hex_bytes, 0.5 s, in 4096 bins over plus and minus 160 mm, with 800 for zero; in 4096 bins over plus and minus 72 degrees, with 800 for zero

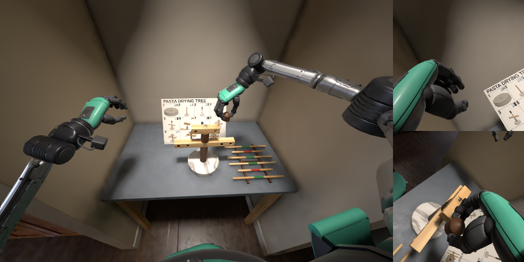R 133 332 474, 4 100 0, -97 4 -24, 28, tips 16 23 124, 24 66 126, 6 66 125, -10 43 56, -22 42 51. L -265 268 400, 20 63 75, -3 77 -63, 20, tips 15 -30 125, 21 -64 125, 4 -64 125, -12 -65 122, -28 -67 109. Base. Head -15 40. Camera 671, 0 67 74, 100 -1 0

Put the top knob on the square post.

7DFBE179F7CE7F0674DDD800800800800800800800800800800800800800800800800800800800800800CB2800800800800800800800800800800800800800800800800800800800800
